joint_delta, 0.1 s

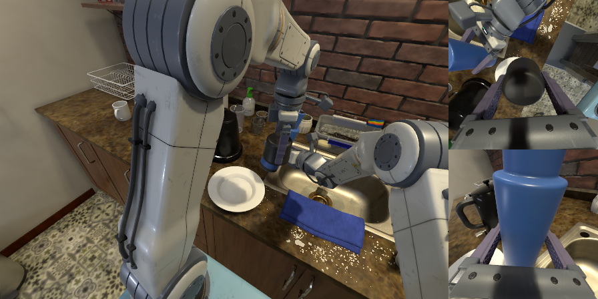R joints -22 52 97 134 51 40, 836 186 150, 52 82 -26, 76 -58 -29, 73. L joints -7 12 99 0 68 121, 667 139 264, 0 -1 -100, -91 -42 0, 73. Torso joints 770. Camera 232 45 621, 65 40 -65, 53 -85 0

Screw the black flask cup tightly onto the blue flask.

R455535419469460403490 L536525406500568624490
